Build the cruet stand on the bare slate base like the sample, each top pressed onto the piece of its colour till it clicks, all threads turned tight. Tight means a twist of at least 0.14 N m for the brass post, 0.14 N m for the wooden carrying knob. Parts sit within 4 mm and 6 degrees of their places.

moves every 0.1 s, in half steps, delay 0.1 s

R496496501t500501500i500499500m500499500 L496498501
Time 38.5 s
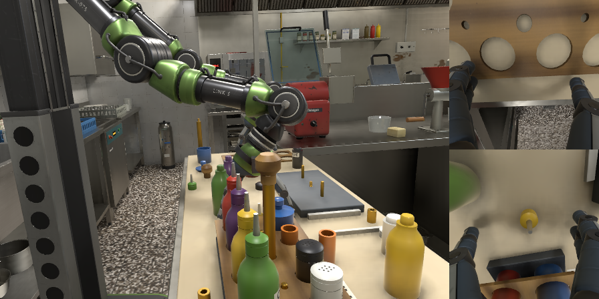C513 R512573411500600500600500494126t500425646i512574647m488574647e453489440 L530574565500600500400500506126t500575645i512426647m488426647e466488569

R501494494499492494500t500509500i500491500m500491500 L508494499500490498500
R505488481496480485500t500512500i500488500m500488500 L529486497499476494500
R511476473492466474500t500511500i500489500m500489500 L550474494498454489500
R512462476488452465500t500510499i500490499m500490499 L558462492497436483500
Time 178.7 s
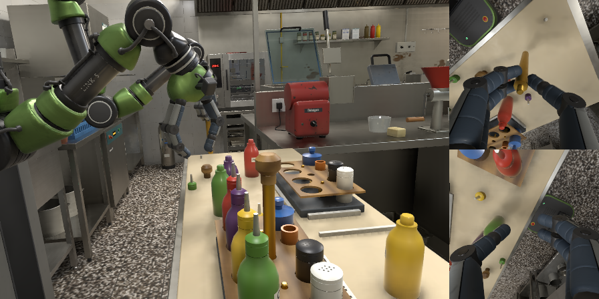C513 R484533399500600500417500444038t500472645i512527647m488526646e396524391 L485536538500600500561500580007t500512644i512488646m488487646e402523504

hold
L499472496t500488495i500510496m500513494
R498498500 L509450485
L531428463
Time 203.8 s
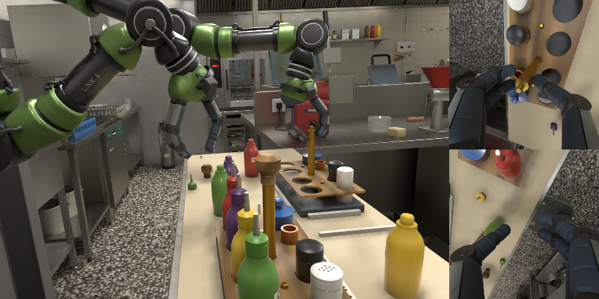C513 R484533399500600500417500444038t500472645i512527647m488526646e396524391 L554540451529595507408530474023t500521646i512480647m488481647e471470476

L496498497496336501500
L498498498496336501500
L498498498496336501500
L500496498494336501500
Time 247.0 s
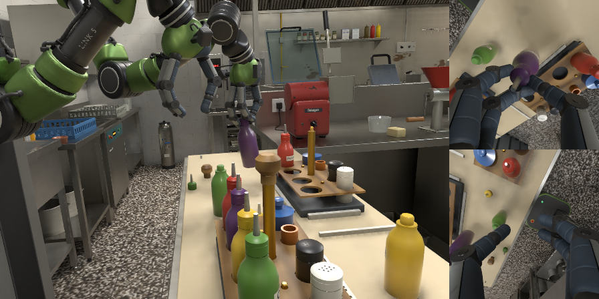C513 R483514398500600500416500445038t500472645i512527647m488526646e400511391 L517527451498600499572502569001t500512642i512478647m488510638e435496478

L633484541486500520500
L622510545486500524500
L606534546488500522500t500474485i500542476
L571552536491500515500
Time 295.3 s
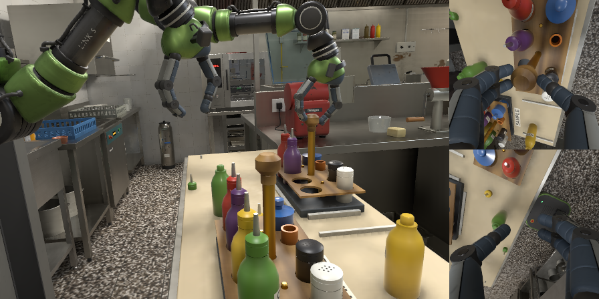C513 R483514398500600500416500445038t500472645i512527647m488526646e400511391 L554529451473596501596527496033t500527645i512477647m488476647e470459476

Lt500505500
Lt500503500m500496500
Li500498499
hold
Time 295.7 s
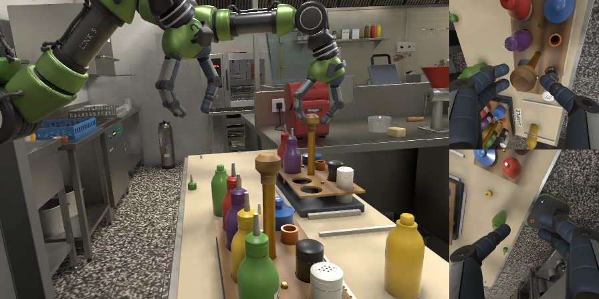C513 R483514398500600500416500445038t500472645i512527647m488526646e400511391 L554529451473596501596527496043t500531646i512470647m488471647e470459477

L493498503500486500500
L493498505498444500500
L493498507498400502500
L494498509498366502500
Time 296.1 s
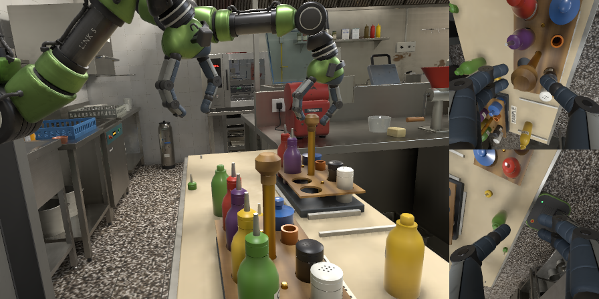C513 R483514398500600500416500445038t500472645i512527647m488526646e400511391 L554529451473596494594528518044t500531646i512470646m488470647e470460477

L494498509498352500500
L494498509498346500500
L492498509498344500500
L491496507498344500500
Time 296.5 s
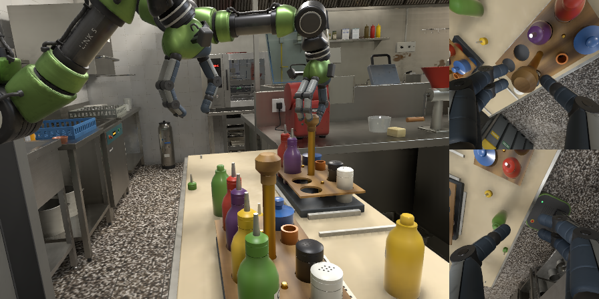C513 R483514398500600500416500445038t500472645i512527647m488526646e400511391 L553529452485595474552530580044t500531646i512470646m488470647e470460477

L491496507500344500500
L489498504500344502500
L489498502500344502500
L489498502498344502500
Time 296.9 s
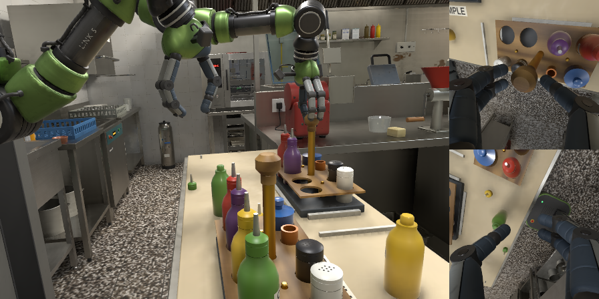C513 R483514398500600500416500445038t500472645i512527647m488526646e400511391 L553529452513595472464531588044t500531646i512470646m488470647e469461477

L490498500498344502500
L490498500498344502500
L490498498497344504500
L490498498497344504500
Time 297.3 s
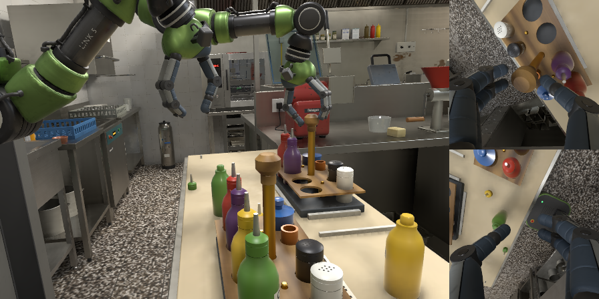C513 R483514398500600500416500445038t500472645i512527647m488526646e400511391 L553529451529595486414532540044t500531646i512470646m488470647e469461477

L492498499497344504500
L494498497497342504500
L496496497498342502500
L497496495496342501500
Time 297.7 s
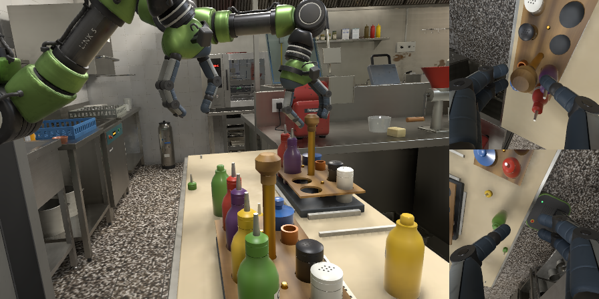C513 R483514398500600500416500445038t500472645i512527647m488526646e400511391 L553529451528595515418531453044t500531646i512470646m488470647e470460476

L496498497496344501500
L498498498496344501500
L500498498496358501500
L498496498496400501500
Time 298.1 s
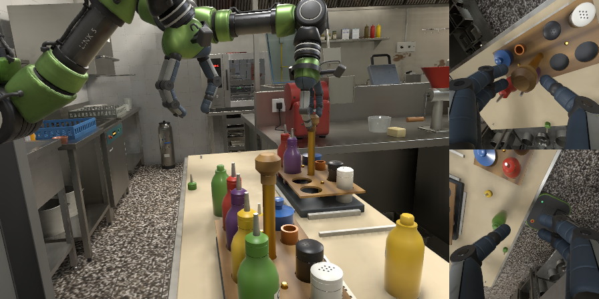C513 R483514398500600500416500445038t500472645i512527647m488526646e400511391 L553529451511595528470530409044t500531646i512470646m488470647e470459476

L496498499496444499500
hold
hold
hold
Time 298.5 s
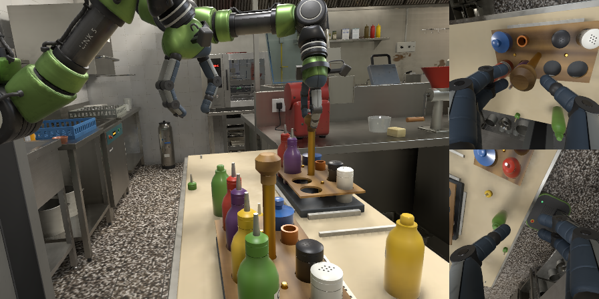C513 R483514398500600500416500445038t500472645i512527647m488526646e400511391 L553529450504596529493529404044t500531646i512470646m488470647e469460477

hold
Lt500494500i500505500m500505500
Lt500490500i500510500
Lt500495500i500506500m500505500
Lt500495500i500504500m500505500
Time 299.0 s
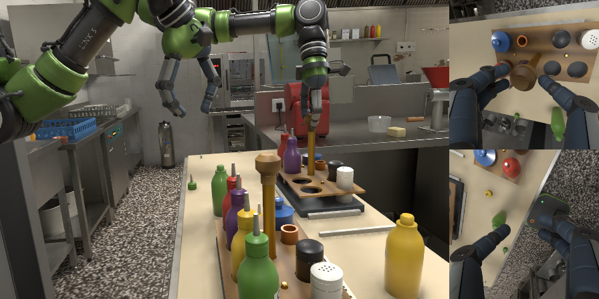C513 R483514398500600500416500445038t500472645i512527647m488526646e400511391 L553529450504596529493529404033t500525646i512476647m488475647e469460477

Lt500500499i500499500m500505500
Lt500494498i500504499m500503499
Lt500488497i500509498m500507498
Lt500487496i500510497
L496498501500508500500m500507498
L495498503500532500500m500508498
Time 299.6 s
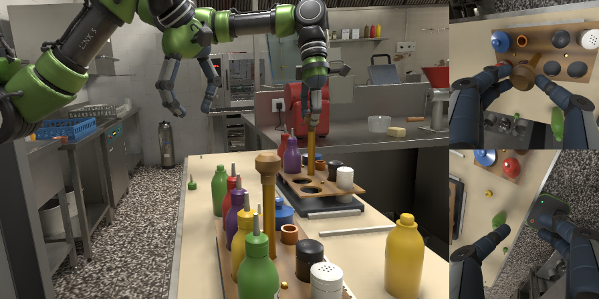C513 R483514398500600500416500445038t500472645i512527647m488526646e400511391 L553529450504596529492529405029t500523645i512476646m488477647e469460477

L495496503502558500500i500510498
L493496505502578500500
L493498505502586500500t500488496i500511497m500509497
L493498505500590500500t500486496i500512497m500510497
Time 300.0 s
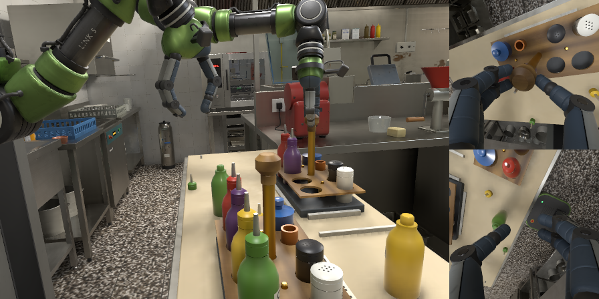C513 R483514398500600500416500445038t500472645i512527647m488526646e400511391 L553529451516595525455530416029t500523645i512477647m488477646e470460476

L493498505500592500500t500485495i500513496m500511496
L493498505500592498500t500484495
L493498505502592498500i500513496
L495498505502592498500
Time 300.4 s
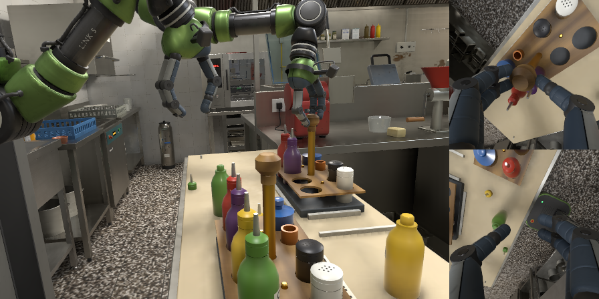C513 R483514398500600500416500445038t500472645i512527647m488526646e400511391 L553529451525595516424530443028t500523645i512477647m488478646e469461477

L495496505502592500500
L495496507502592500500
L497496506502592498500
L497498506502592498500
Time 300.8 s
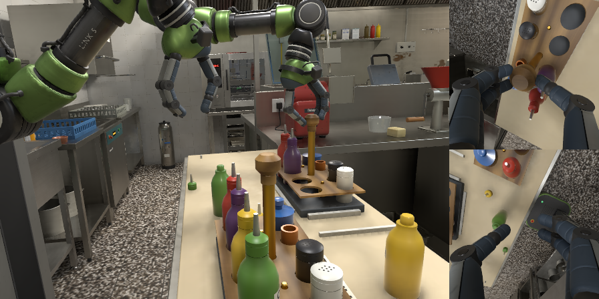C513 R483514398500600500416500445038t500472645i512527647m488526646e400511391 L553529451530595503406531486028t500523645i512477647m488478646e470460477

L497498506502590498500
L497498506502590498500
L497498506502592498500
L499498506502592498500
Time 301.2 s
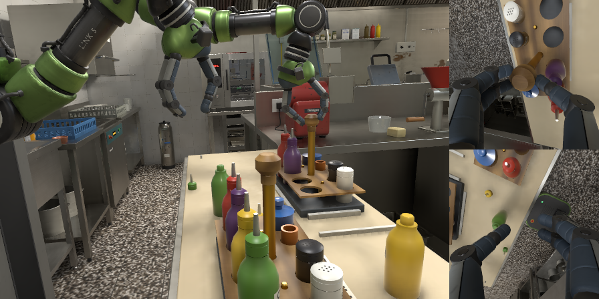C513 R483514398500600500416500445038t500472645i512527647m488526646e400511391 L553529452529595489411531533028t500523645i512477647m488478646e470460477

L499498506502592498500
L499496504502592498500
L499498504502592498500t500486496
L499498504502590498500m500510497
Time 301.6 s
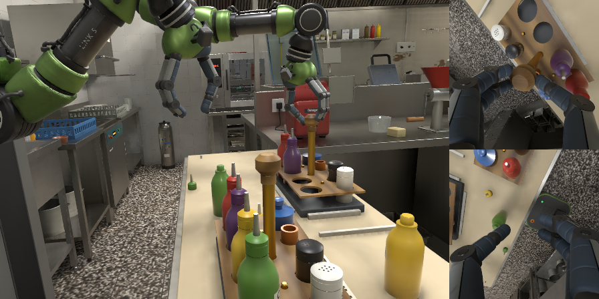C513 R483514398500600500416500445038t500472645i512527647m488526646e400511391 L553529452519595476442531576028t500523645i512477647m488478646e470459477

L499498504502590498500t500488496i500511496m500509497
L500498502502590498500t500487496i500512496
L500498502502592498500t500489497i500511497m500508498
L500496502502592498500
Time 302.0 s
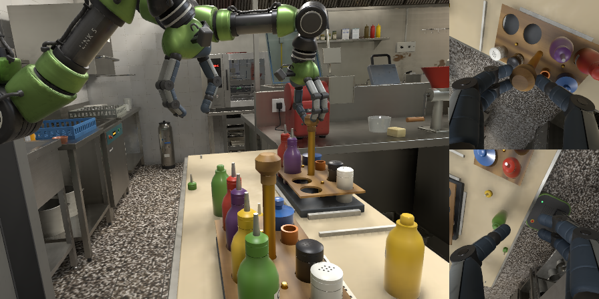C513 R483514398500600500416500445038t500472645i512527647m488526646e400511391 L554529452508595471479530593029t500523645i512477646m488478646e470458477

L500496502500592498500t500487496i500512496m500510497
L500498502500592498500t500485495i500514495m500511496
L500498502500592498500
L500498500500592498500
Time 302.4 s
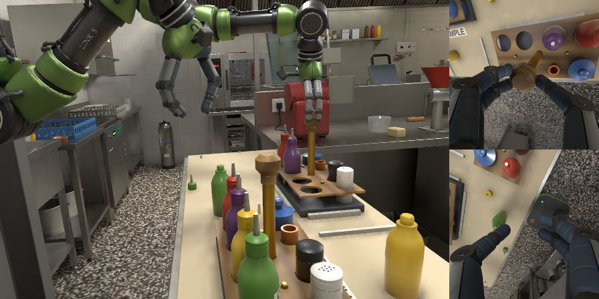C513 R483514398500600500416500445038t500472645i512527647m488526646e400511391 L554529452493596471526529592028t500523645i512477646m488478646e470459477

L498496500500582498500i500513496
L498496502500558498500
hold
hold
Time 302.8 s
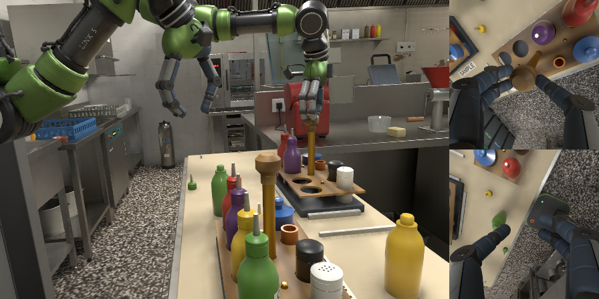C513 R483514398500600500416500445038t500472645i512527647m488526646e400511391 L554529452484596476557529577028t500523645i512477646m488478646e470459477

hold
hold
hold
L496496501500516500500
L496496501500532500500
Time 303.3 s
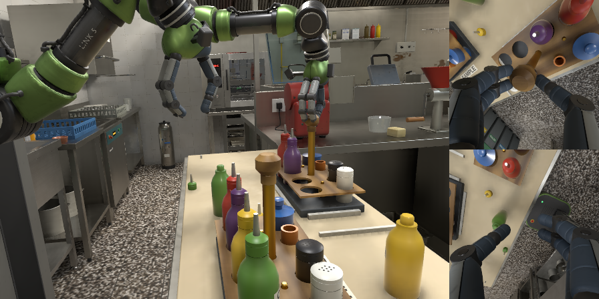C513 R483514398500600500416500445038t500472645i512527647m488526646e400511391 L554529452484596477559528576028t500523645i512477646m488478646e470459477

L498496502500544500500
L498496502498546500500
L498496500498534500500
hold
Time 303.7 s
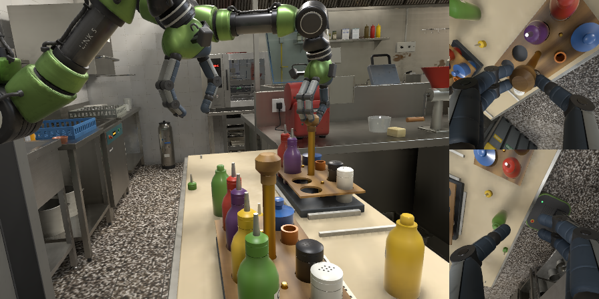C513 R483514398500600500416500445038t500472645i512527647m488526646e400511391 L554529452479596481575528560028t500522645i512477647m488478646e470458476

hold
hold
hold
hold
L493498503500502500500t500493498i500507498m500505499
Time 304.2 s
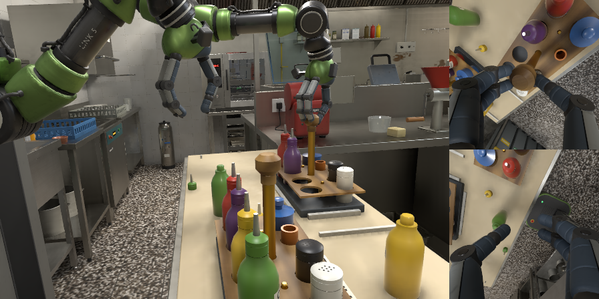C513 R483514398500600500416500445038t500472645i512527647m488526646e400511391 L555529452479596482576528559029t500523645i512476647m488478646e470458476

Lt500501500i500501500m500501500
Lt500502500i500499500m500498500
Lt500503500i500497500m500497500
Lt500503500i500496500m500496500
Lt500506500i500494500m500493500
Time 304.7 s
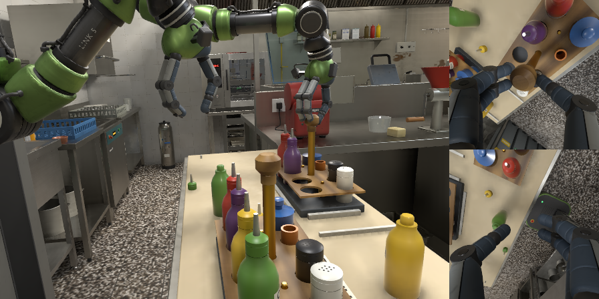C513 R483514398500600500416500445038t500472645i512527647m488526646e400511391 L554529452478596482576528558034t500526645i512474647m488475646e470459476

Lt500506500
hold
Lt500503501
hold
hold
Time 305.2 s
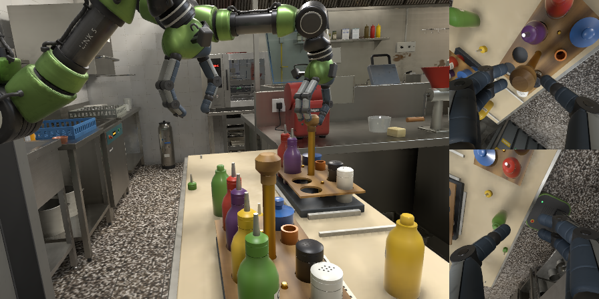C513 R483514398500600500416500445038t500472645i512527647m488526646e400511391 L554529452478596482576528558046t500533646i512469647m488469646e470459476

hold
R499480504 L495482503
R505466505 L495466503
R518474511 L495444503
R534500518 L493432505
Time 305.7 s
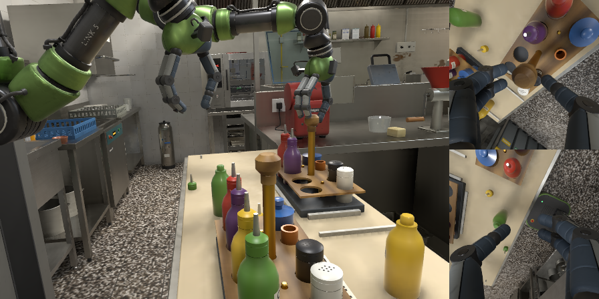C513 R484510399500600500416500445038t500472645i512527647m488526646e404511391 L554525452478596482576528558047t500533646i512469647m488469646e470460477

R549538524 L486430510503502494500
R562570531 L472440520506504491500
R569594536 L447466536511510484500
R573608537 L425494550514514478500
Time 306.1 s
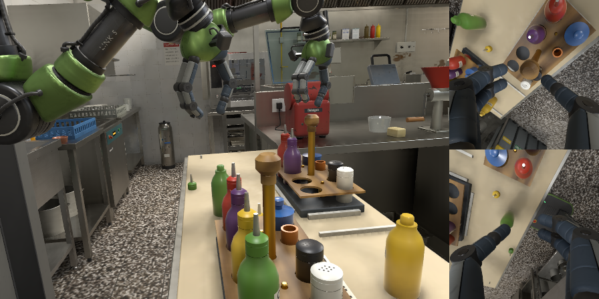C513 R493519403499600500416499445038t500472645i512527647m488526646e407511391 L551516454483597485579523557047t500533646i512469647m488469646e465469478

R575616537500498498500 L406522565516518476500
R573618537 L396540574516520478500
R571622536 L394550577513520482500
R567624534 L393556579511520486500
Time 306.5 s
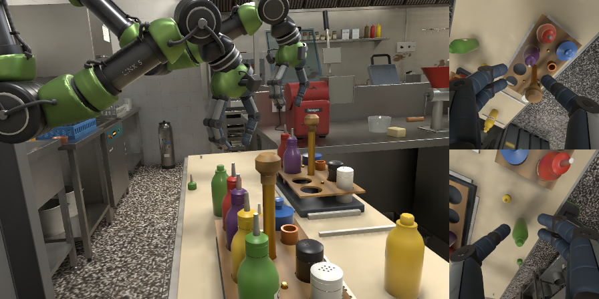C513 R505537408499600500417499444038t500472645i512527647m488526646e410511392 L537521465494600494586508550047t500533646i512469647m488469646e446490483

R558626530 L398556578510520489500
R549624524 L403556573508520491500
R530610515 L417546561505516495500
R515588509 L434536546505512497500
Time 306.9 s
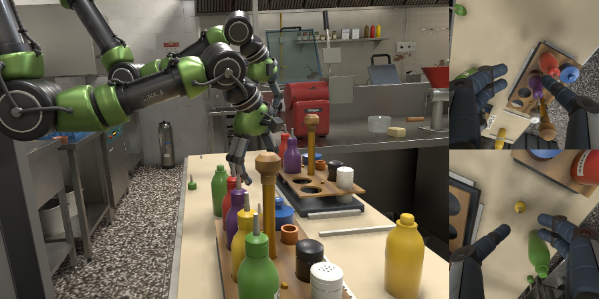C513 R514557413499600500417499444038t500472645i512527647m488526646e414510393 L522530476499600499591501541047t500533646i512469647m488469646e427503491

R504556503 L459522530
L477510514
L491504507500502500500
L496500501
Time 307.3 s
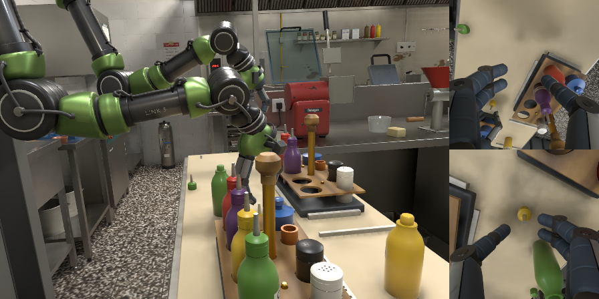C513 R514564413500600500417500444038t500472645i512527647m488526646e414510393 L517532480500600500592500538047t500533646i512469647m488469646e422505493

hold
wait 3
L498500500
L500500498
hold
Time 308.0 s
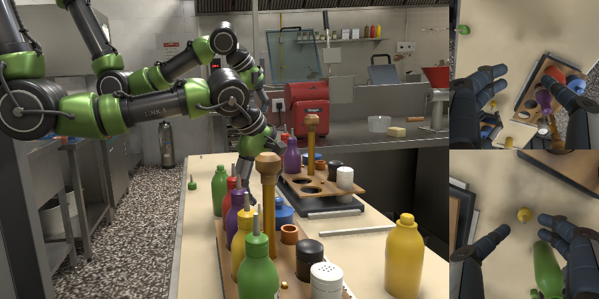C513 R514564413500600500417500444038t500472645i512527647m488526646e414510393 L517533480500600500592500538047t500533646i512469647m488469646e421505493

hold
hold
hold
R498510502
R500524502t500504500i500496500m500496500
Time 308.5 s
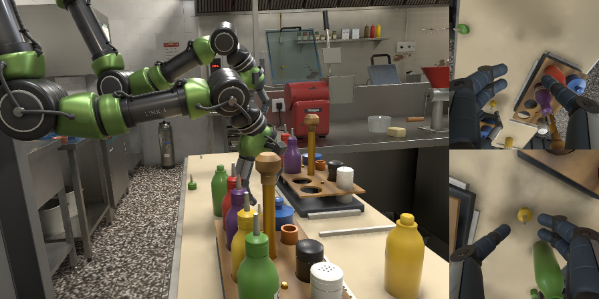C513 R514564413500600500417500444038t500472645i512527647m488526646e414510393 L517533480500600500592500538047t500533646i512469647m488469646e422505493

R500540502t500509498i500493499m500494499
R500548500t500503500i500497500m500497500
R498552500t500510497i500492498m500493498
R498548500t500498501i500501500m500500501
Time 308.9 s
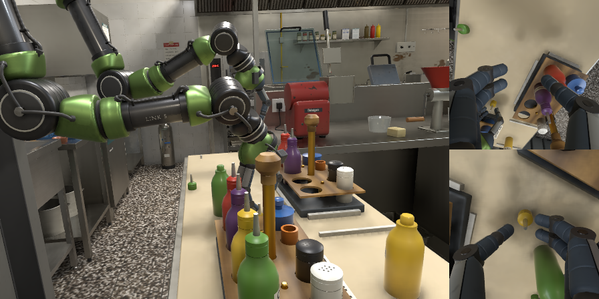C513 R515570413500600500417500444028t500478645i512522646m488522646e414510393 L517533480500600500592500538047t500533646i512469647m488469646e422505493

R498532500m500501501
Ri500503501
R498506502
Rt500504500i500497500m500496500
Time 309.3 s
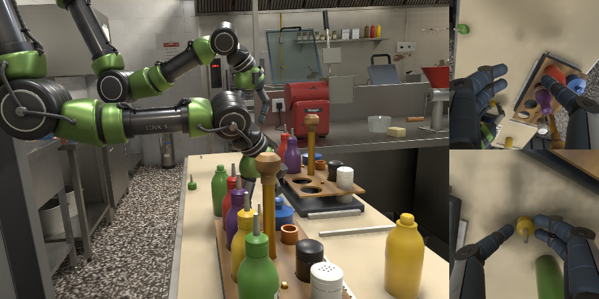C513 R515575413500600500417500444029t500476645i512523646m488522647e414510393 L517533480500600500592500538047t500533646i512469647m488469646e422505493

Ri500495500m500495500
Rt500505500m500494500
Rt500505500i500496500m500495500
Rt500505500i500495500m500494500
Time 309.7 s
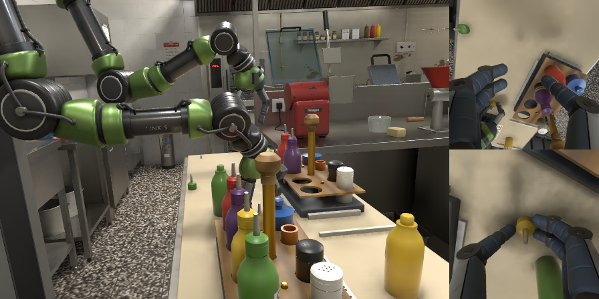C513 R515576413500600500417500444021t500480645i512519647m488518647e414510393 L517533480500600500592500538047t500533646i512469647m488469646e422505493

Rt500501500i500499500m500499500
Rt500515494i500488496m500487495
Rt500529483i500477489m500476488
R498496500t500539474i500469483m500468482
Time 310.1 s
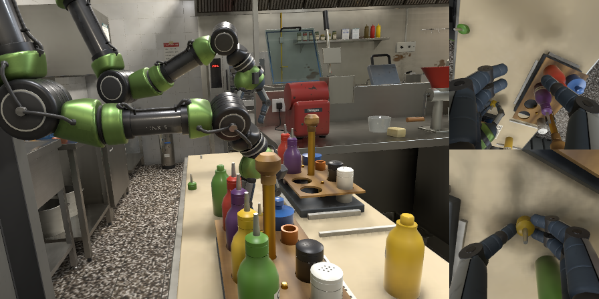C513 R515576413500600500417500444015t500485644i512517646m488516647e414510393 L517533480500600500592500538047t500533646i512469647m488469646e422505493

R498482500t500536476
R500462498t500534478i500468483m500467482
R508434489
R522412479
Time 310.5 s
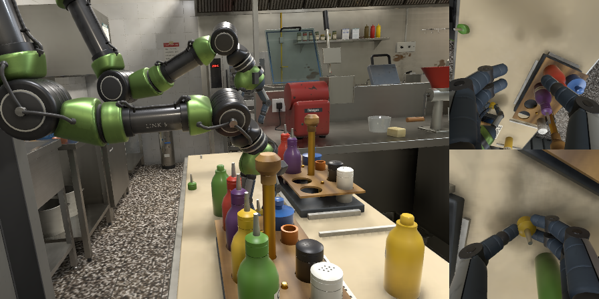C513 R515569412500600500417500444014t500486643i512517646m488516647e414510393 L517533480500600500592500538047t500533646i512469647m488469646e422505493

R543400461
R561398441
R574406423
R580416408
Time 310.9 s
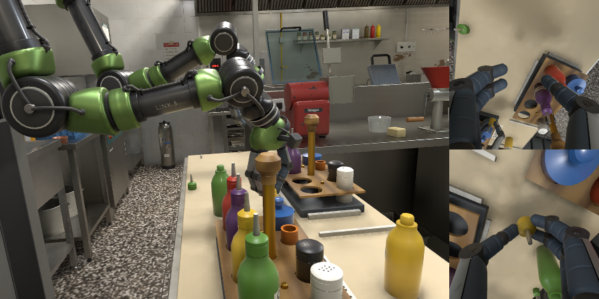C513 R523556405500600500417500444014t500486643i512517646m488516647e422508392 L517533480500600500592500538047t500533646i512469647m488469646e422505493

R580428398
R577438389498500502500
R576444383
R575448381
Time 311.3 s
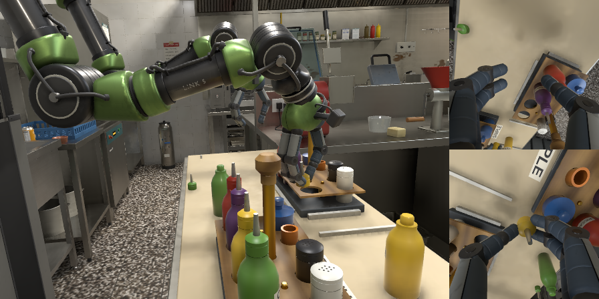C513 R536546388499600500417500444014t500486643i512517646m488516647e437504387 L517533480500600500592500538047t500533646i512469647m488469646e422505493

R575452379
R575454379498500502500
R575460377495500503500t500533480
R575468381495500505500
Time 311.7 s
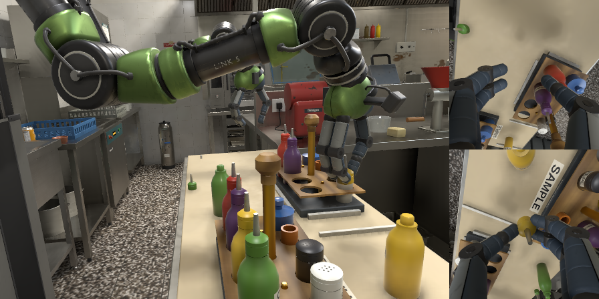C513 R550538367498600499417498444014t500486643i512517646m488516647e451495379 L517533479500600500592500538047t500533646i512469647m488469646e422505493

R567486392495500507500
R553504412495500507500
R534528441495500505500
R517542468495500503500
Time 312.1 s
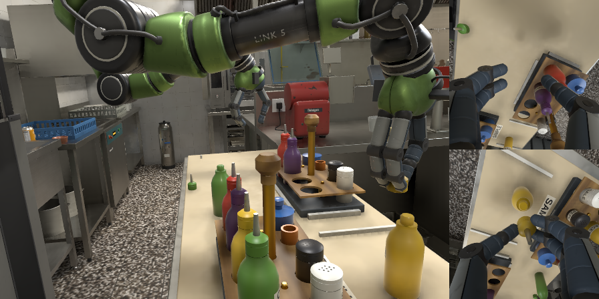C513 R559539354494600497417493444014t500486643i512517646m488516647e464483371 L518533479500600500592500538047t500533646i512469647m488469646e422505493

R504536488
hold
hold
hold
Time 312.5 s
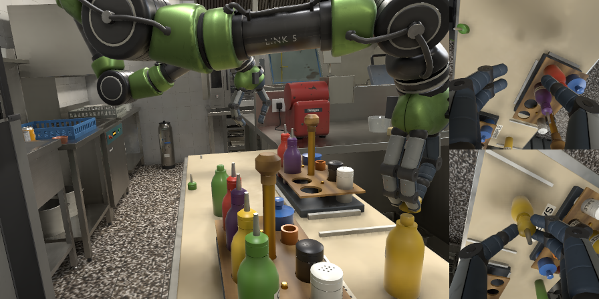C513 R560544352493600495417492444014t500486643i512517646m488516647e466481370 L517533479500600500592500538047t500533646i512469647m488469646e421505493

hold
R498498502
hold
R497502504i500467482m500466481
R497512506
R497520508
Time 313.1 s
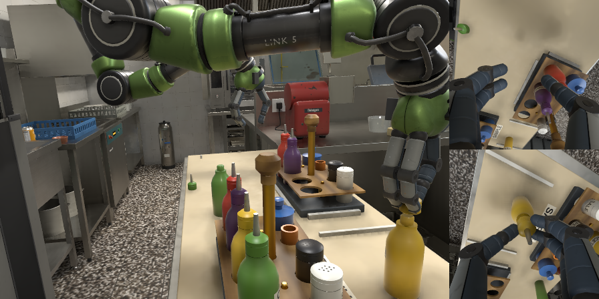C513 R560545352493600495417492444014t500485643i512517646m488516647e466481370 L517533479500600500592500538047t500533646i512469647m488469646e422505493

R499526508500500502500
R499524506
R499514504500500502500
Rt500532481
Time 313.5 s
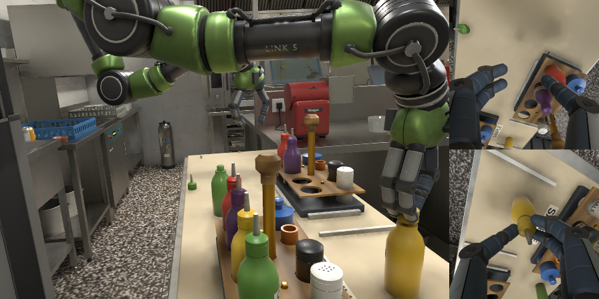C513 R560549353492600495417491444014t500486643i512517646m488516646e467479370 L517533479500600500592500538047t500533646i512469647m488469646e422505493

R496500501
hold
hold
R498506502
R498514502
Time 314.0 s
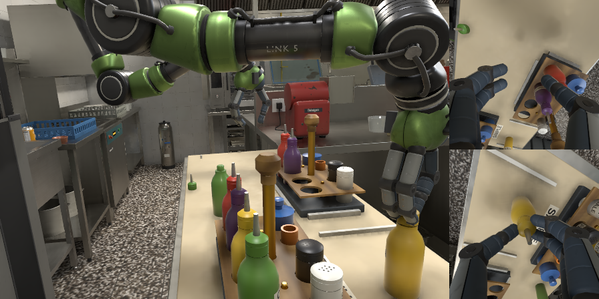C513 R560549353492600495417491444014t500485643i512517646m488516646e467479370 L517533479500600500592500538047t500533646i512469647m488469646e422505493

R498522502
R495528503
R496536501
R496540501t500534477i500469484m500468483
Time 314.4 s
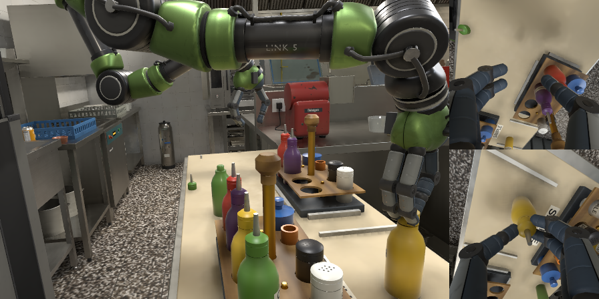C513 R560549353493600495417491445014t500485643i512517646m488516646e469477370 L517532480500600500593500538047t500533646i512469647m488469646e422505493

R494540501
R494536501
R492518501t500532480
R492498499
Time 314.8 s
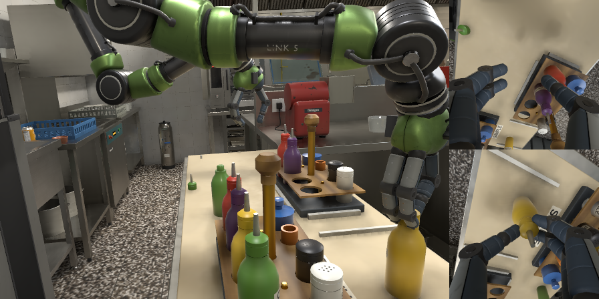C513 R561550353493600495417491445013t500488641i512519646m488517646e469476370 L517533480500600500592500538047t500533646i512469647m488469646e422505493

R492482499
R492470499
R492458501
R493450503
